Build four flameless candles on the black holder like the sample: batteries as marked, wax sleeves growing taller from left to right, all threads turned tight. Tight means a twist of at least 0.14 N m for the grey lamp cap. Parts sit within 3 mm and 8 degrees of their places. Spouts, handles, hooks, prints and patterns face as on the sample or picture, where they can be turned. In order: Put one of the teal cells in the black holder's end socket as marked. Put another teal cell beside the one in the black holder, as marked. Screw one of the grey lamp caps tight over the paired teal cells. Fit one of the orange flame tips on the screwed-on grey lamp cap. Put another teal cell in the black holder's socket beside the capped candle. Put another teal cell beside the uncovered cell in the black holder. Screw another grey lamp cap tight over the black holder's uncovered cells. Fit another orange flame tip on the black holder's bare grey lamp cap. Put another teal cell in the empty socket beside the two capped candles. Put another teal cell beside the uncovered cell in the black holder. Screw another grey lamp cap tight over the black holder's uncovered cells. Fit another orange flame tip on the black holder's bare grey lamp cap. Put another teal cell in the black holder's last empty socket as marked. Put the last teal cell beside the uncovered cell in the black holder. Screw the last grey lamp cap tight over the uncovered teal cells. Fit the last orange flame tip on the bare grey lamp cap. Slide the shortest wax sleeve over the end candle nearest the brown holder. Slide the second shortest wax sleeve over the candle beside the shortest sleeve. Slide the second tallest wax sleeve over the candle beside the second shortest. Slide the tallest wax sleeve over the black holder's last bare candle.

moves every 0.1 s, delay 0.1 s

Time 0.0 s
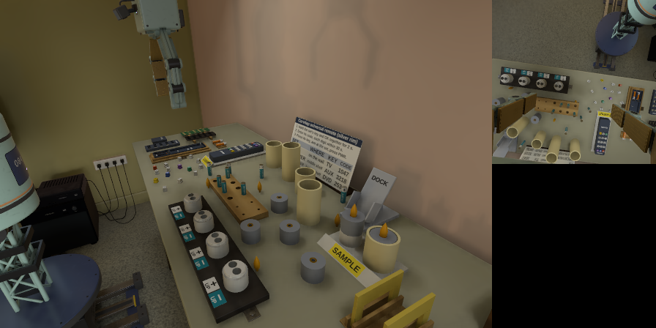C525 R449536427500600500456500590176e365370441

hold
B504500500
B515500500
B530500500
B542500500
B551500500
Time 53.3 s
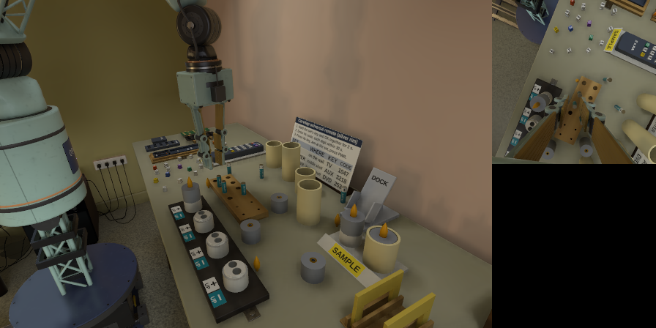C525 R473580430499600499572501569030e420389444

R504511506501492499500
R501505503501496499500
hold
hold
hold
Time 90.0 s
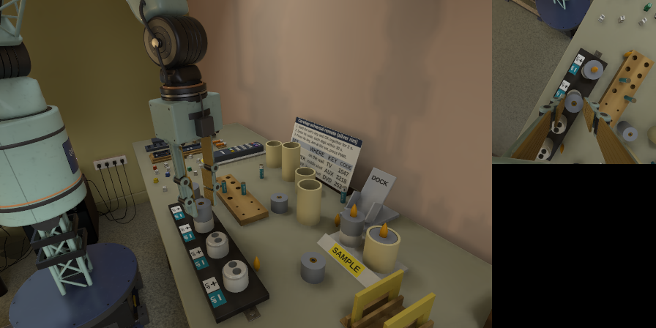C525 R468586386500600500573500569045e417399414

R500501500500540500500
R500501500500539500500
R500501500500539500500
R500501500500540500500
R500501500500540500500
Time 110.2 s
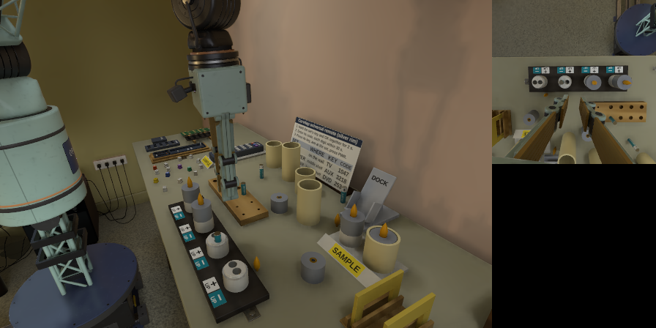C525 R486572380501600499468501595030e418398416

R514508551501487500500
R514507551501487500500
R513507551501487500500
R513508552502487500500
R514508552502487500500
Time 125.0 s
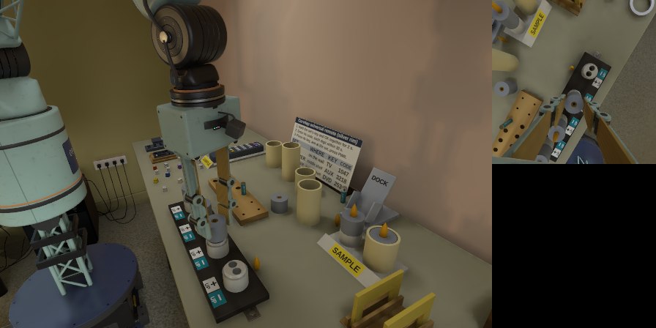C525 R479585364500600500432500427045e418406403

R500503500
R500501500
hold
hold
R500501500500508500500
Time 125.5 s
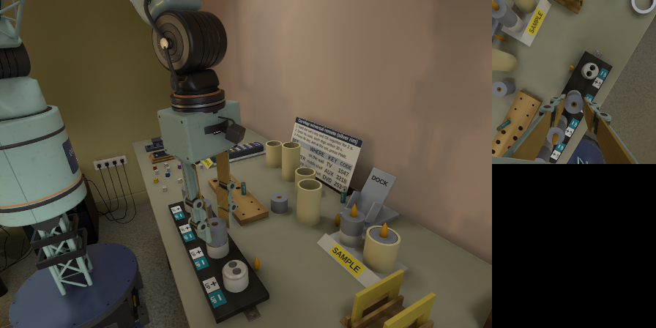C525 R479586364500600500432500427045e419407402

R500502500500517500500
R500502500500528500500
R500502500500536500500
R500502500500539500500
R500502500500540500500
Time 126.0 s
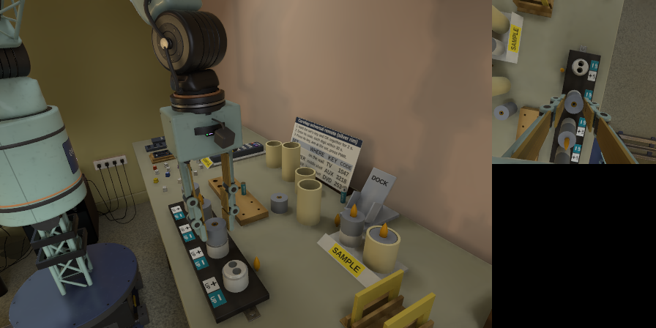C525 R479586364500600500409500459045e419407403

R500502500500540500500
R501502500500540500500
R501502500500540500500
R501502500500540500500
R501502500500540500500
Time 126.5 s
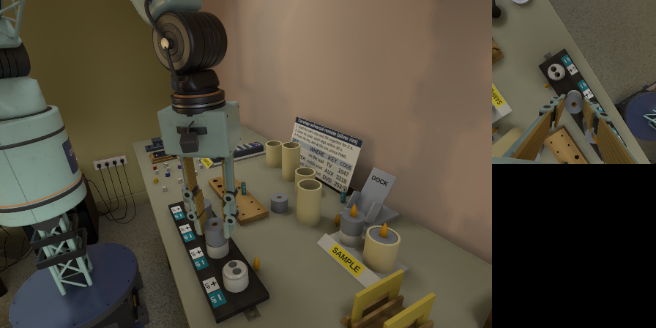C525 R479587364500600500403500526045e419407403

R501502500500540500500
R501502500500540499500
R501502500501540499500
R501502500501540499500
R501502500500540500500
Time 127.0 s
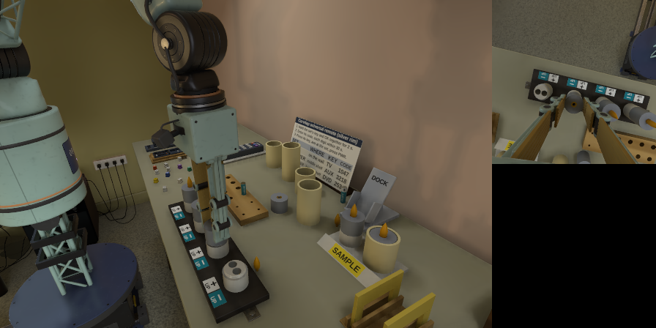C525 R478587365500600500448500585045e419407402

R501502500500540500500
R501502500500540500500
R501502500500540499500
R501501500500540499500
R501501500500540499500
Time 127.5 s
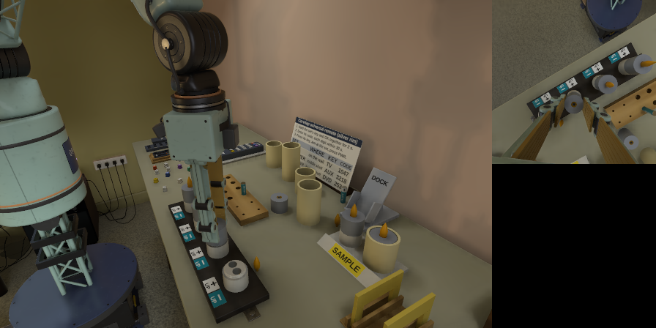C525 R478587365500600500529500596045e419407403

R501501499500541500500
R501501499500540500500
R501501499500540499500
R501501500500540499500
R501501499500540500500
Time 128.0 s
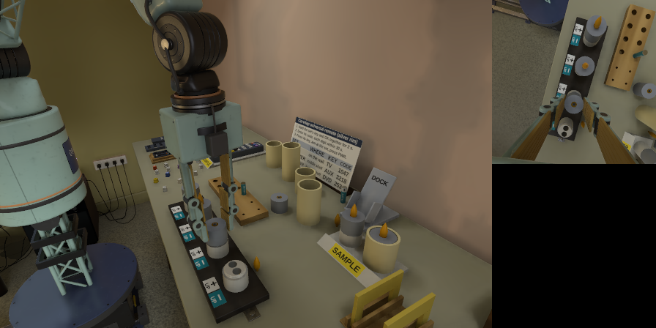C525 R479587365500600500587500549045e419407403

R501501499500540500500
R501501499500540499500
R501501499500540500500
R501501499500540500500
R500501499500540499500
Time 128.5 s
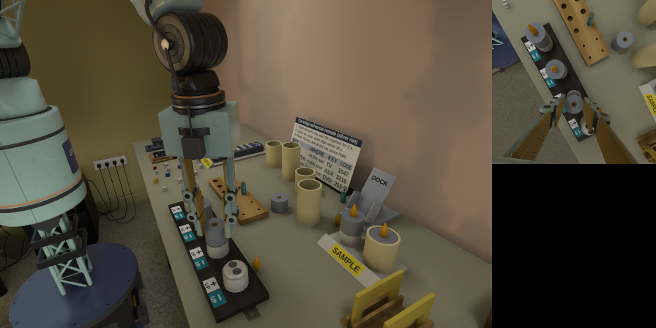C525 R479587365500600500598500482045e419408402

R500501499500540499500
R500501499500541500500
R500501500499540500500
R500501500499540500500
R500501500500540500500
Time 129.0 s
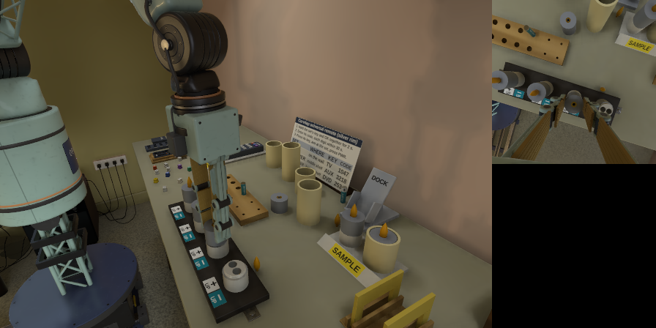C525 R479587365500600500552500415045e419408403

R500501499500540499500
R500501499500540500500
R500500500500540500500
R500500500500534500510
R500500500500519500509
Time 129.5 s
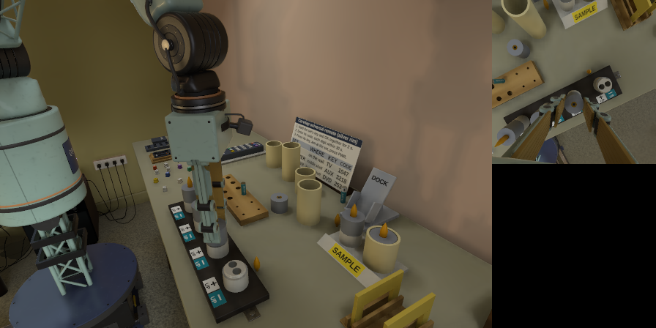C525 R479587365500600500478500403045e419408403

hold
hold
R500500500500494500500
R500500500500479500500
R500500500500466500500
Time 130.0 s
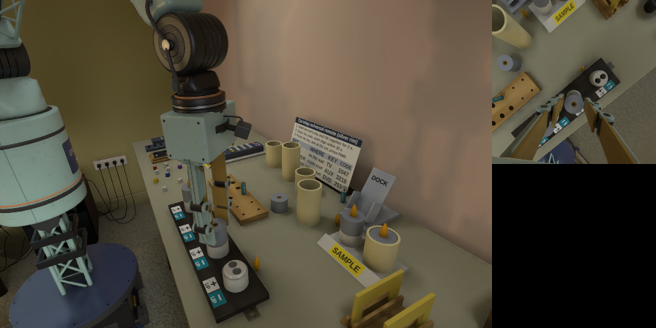C525 R479587365500600500465500407055e419408402

R500500500500460500500
R500500500500459500500
R500500500500460500500
R500500500500460500500
R500500500500460500500
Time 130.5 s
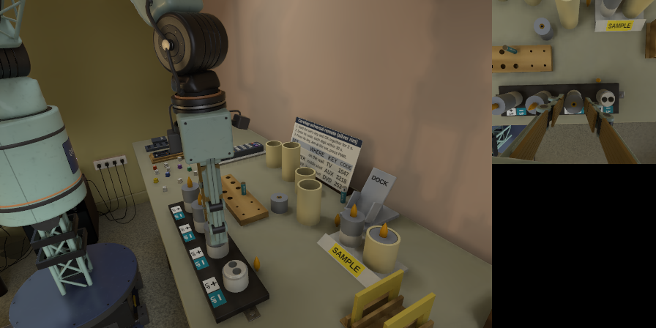C525 R479587365500600500536500407055e419408403

R500500500500460500500
R500500500500460500500
R500500500500460500500
R500500500500460500500
R500500500500460500500
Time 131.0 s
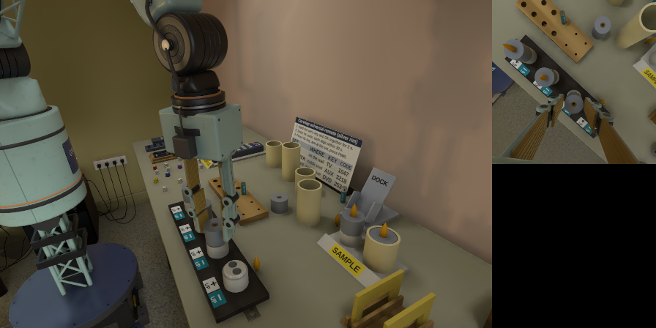C525 R479587365500600500587500451055e419408403

R500500500500460500500
R500500500500460500500
R500500500500460500500
R500500500500460500500
R500500500500460500500
